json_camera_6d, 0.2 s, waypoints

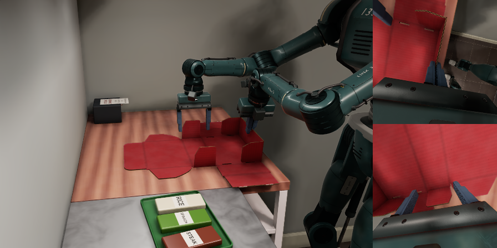R 27 11 1301, 2 95 31, -99 6 -14, 88. L 216 18 1246, -9 76 65, 99 -3 17, 3. Base. Camera 508, 0 -94 -34
{"right": {"position": [0.027, 0.011, 1.301], "rotation": [0.147, 0.300, -0.943, -0.989, 0.060, -0.135], "gripper": 0.088}, "left": {"position": [0.216, 0.018, 1.246], "rotation": [-0.148, -0.655, 0.741, 0.985, -0.031, 0.169], "gripper": 0.003}, "base": [0.000, 0.000, 0.000]}

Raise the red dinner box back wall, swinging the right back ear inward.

{"right": {"position": [0.022, 0.015, 1.315], "rotation": [0.146, 0.299, -0.943, -0.989, 0.061, -0.134], "gripper": 0.088}, "left": {"position": [0.217, 0.030, 1.250], "rotation": [-0.157, -0.651, 0.743, 0.985, -0.043, 0.170], "gripper": 0.004}, "base": [0.000, 0.000, 0.000]}
